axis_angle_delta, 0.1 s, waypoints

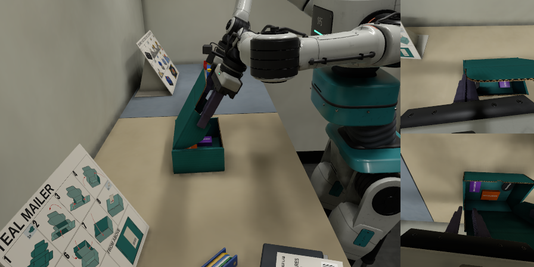R 498 -118 961, 50 4 -87, 2 100 6, 30. L 484 91 959, 50 3 -87, 16 -99 5, 2. Base. Camera 424 1029 1358, 7 -91 -42, -100 -5 -5

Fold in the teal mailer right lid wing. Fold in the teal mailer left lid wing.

right position: -1.7 -3.0 3.2; rotation: 0.84 0.54 -0.06 4.8
left position: 0.1 0.0 0.0; rotation: -0.89 -0.36 0.30 0.1; gripper: 0.0
base: 0.0 0.0 -0.1
